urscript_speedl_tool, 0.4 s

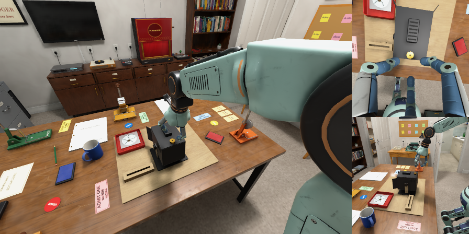R -7 399 432, -12 96 26, 99 11 4, 52, tips 0 -34 146, 29 16 146, -29 18 146. Base. Camera 1431, 0 60 80, 100 0 0

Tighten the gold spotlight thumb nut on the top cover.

speedl(in_tool([-0.105, 0.043, -0.078, 0.36, 0.85, 0.00]), a=5)
rq_move(157)
set_thumb([0.000, 0.000, 0.000])
set_index([0.000, 0.000, 0.000])
set_middle([0.000, 0.000, 0.000])
set_base([0.000, 0.000, 0.000])
